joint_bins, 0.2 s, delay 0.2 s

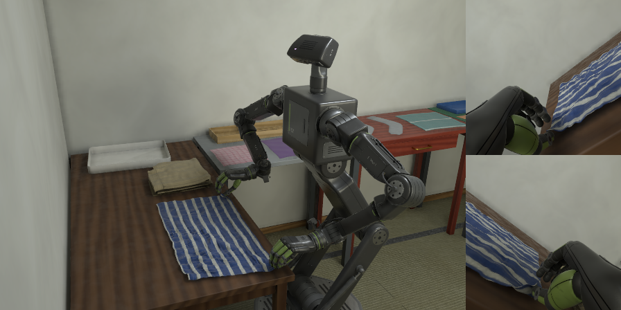R joints 34 60 -111 122 -61 -85 121, 340 -226 29, 65 0 -76, 76 0 65, 14, tips 15 32 125, 21 61 125, 4 61 125, -12 61 122, -28 63 110. L joints -19 75 -49 117 -75 -57 133, 336 334 28, 64 -2 -77, -77 2 -64, 14, tips 15 -32 124, 21 -61 125, 4 -61 125, -13 -61 122, -27 -62 109. Torso joints 447. Base. Camera 864 1432 899, -31 -88 -37, -94 33 -1

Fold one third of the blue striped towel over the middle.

127 129 128 128 127 128 129 68 128 125 128 128 131 128 128 130 128 128 131 128 128 130 128 127 129 128 129 128 127 128 68 128 131 128 128 126 128 128 125 128 128 126 128 128 126 128 128 128 128 128
